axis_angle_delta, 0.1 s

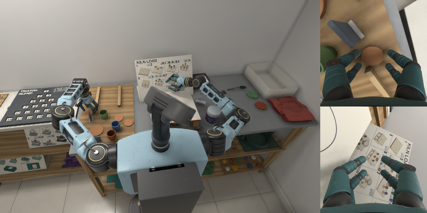R 629 -164 172, 61 64 -46, 28 37 89, 32, tips 19 -24 131, 19 25 131, -19 24 131, -19 -24 131. L 587 391 38, 0 0 -100, 50 87 -1, 58, tips 18 37 131, 19 -37 131, -19 -37 131, -19 37 131. Base. Camera -297 70 918, 69 -13 -72, -16 -99 2

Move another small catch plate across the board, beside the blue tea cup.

right position: 0.0 0.0 0.0; gripper: 3.2; thumb: 0.0 0.0 0.0; index: 0.0 0.0 0.0; middle: 0.0 0.0 0.0; ring: 0.0 0.0 0.0
left position: 0.0 0.1 -1.7; rotation: 0.22 -0.94 0.27 0.2; gripper: 5.8; thumb: 0.0 -0.1 0.0; index: 0.0 0.0 0.0; middle: 0.0 0.0 0.0; ring: 0.0 0.1 0.0
base: 0.0 0.0 0.0
